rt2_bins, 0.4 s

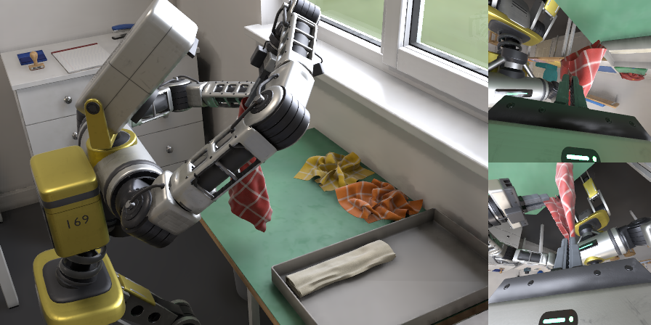R 336 -59 368, -46 22 -86, -43 -91 0, 2. L 346 4 181, -63 -63 -45, 71 -71 0, 5. Base. Camera -143 -1078 875, 35 79 -50, 90 -43 -5

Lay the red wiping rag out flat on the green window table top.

0 128 128 128 128 128 128 246 128 128 128 128 128 128 254 128 128 128
